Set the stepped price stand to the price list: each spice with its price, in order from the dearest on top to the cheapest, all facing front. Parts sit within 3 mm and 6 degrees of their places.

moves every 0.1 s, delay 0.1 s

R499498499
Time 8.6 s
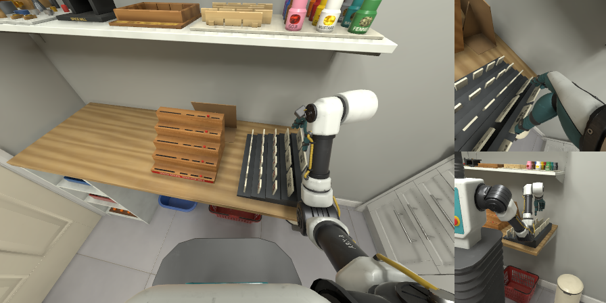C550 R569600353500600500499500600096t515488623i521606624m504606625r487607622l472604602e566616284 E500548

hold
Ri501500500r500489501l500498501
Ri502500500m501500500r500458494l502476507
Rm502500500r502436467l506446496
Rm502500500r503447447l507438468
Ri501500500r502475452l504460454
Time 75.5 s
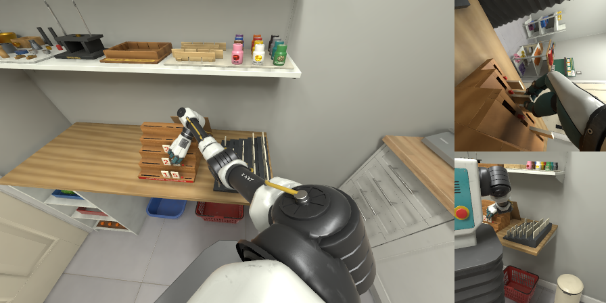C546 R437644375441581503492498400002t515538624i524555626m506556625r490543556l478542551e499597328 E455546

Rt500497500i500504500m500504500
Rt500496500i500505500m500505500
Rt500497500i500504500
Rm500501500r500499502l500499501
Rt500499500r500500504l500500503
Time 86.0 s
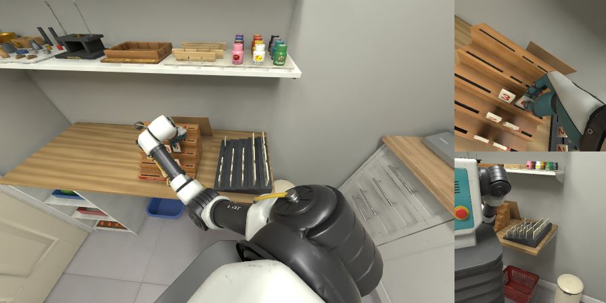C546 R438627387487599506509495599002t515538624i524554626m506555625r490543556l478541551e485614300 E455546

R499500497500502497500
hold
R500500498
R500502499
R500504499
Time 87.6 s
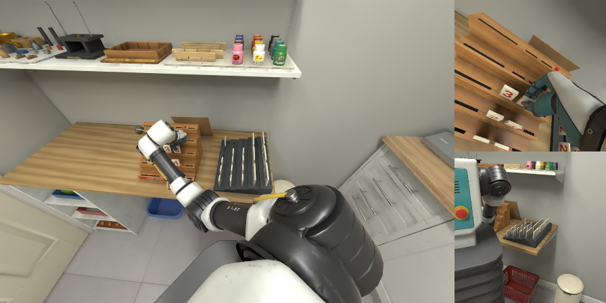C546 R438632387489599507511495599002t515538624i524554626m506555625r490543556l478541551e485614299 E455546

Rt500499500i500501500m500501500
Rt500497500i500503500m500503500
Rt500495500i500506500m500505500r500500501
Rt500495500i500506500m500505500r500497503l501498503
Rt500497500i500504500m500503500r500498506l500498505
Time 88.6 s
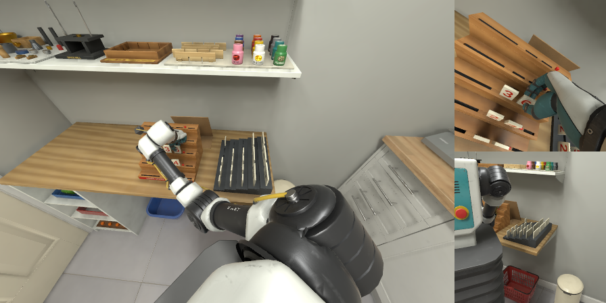C546 R438632386489599507511495599013t515533625i524561626m506560625r490541562l478540556e485614299 E455546

R500489498r500500502l501500502
R500482499r500500502
R502477499500501500500t500497500i500502500m500502500r500500502
R510478500500505500500r500500502l500500501
R519483502501510501500
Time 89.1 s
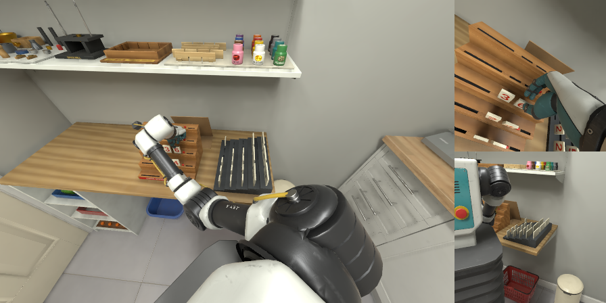C546 R438625386489599507512495599016t515532625i524562626m507562626r490541565l479539559e484613300 E455546

R530489505502516501500
R539493507502521501500
R546496509502526502500
R550497510502529502500
R552497512503531502500
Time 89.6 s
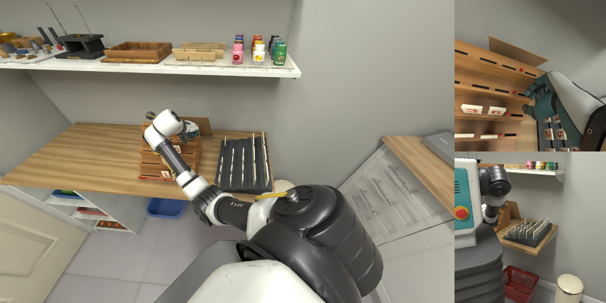C546 R456622390490599513544493589019t515530625i524563626m507563626r490541566l478539559e489614303 E455546

R552497513503532502500
R551499513502531502500
R551499513502531501500
R547499514502528501500
R542499513502525501500
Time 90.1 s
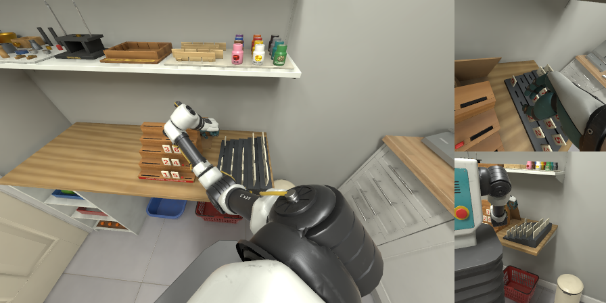C546 R482622398496598521584492554019t515530625i524563626m507563626r490541566l478539559e499614312 E455546

R534500511501520501500
R526500508501515501500
R517500505501508500500
R510500503501503500500
R505499501500501500500
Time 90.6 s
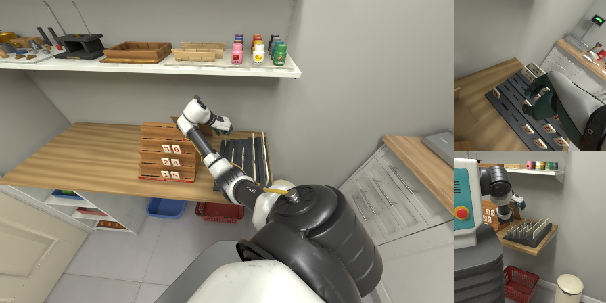C546 R496623403500597524595493530019t515530625i524563626m507563626r490541566l478539559e506611319 E455546

hold
hold
hold
hold
hold
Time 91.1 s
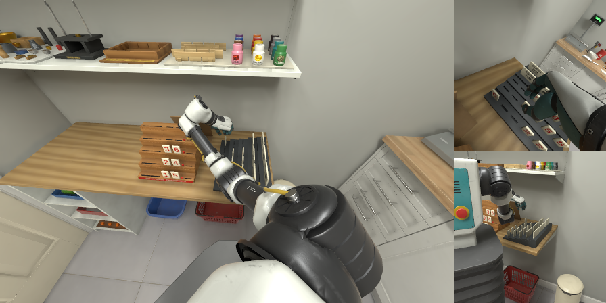C546 R497623404500597524595493529019t515530625i524563626m507563626r490541566l478539559e507611320 E455546

B500502500
B499510500
B499523500
B498537500
B498548500
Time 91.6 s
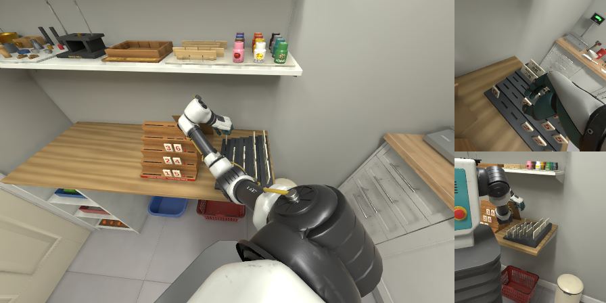C546 R495623402500597523595494529019t515530625i524563626m507563626r490541566l478539559e506611319 E455546

B498552500
B498549500
R504501502 B498541500
B498527499
B499511499
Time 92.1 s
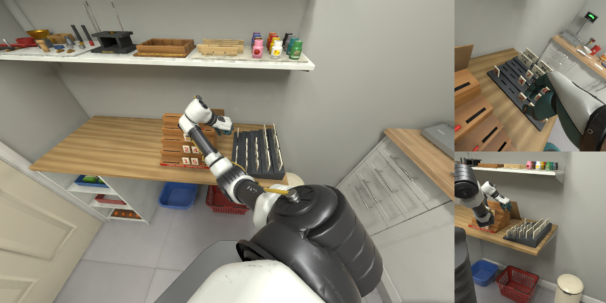C545 R498622405500597524595492529019t515530625i524563626m507563626r490541566l478539559e510611323 E455546

hold
hold
hold
hold
hold
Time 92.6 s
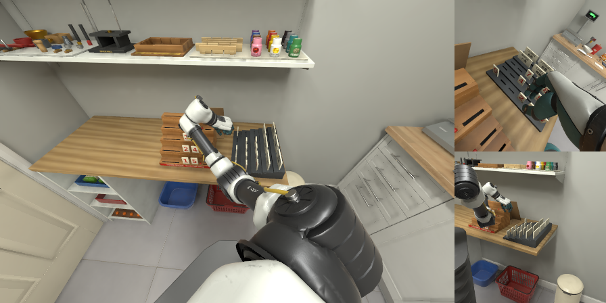C546 R497623403500597523595493529019t515530625i524563626m507563626r490541566l478539559e506611319 E455546

hold
hold
hold
hold
hold
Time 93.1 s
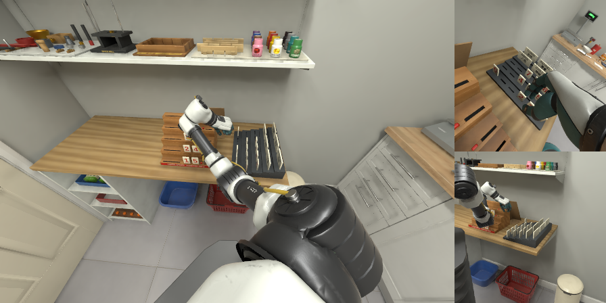C546 R497623404500597524595493529019t515530625i524563626m507563626r490541566l478539559e507611320 E455546

hold
hold
hold
hold
hold
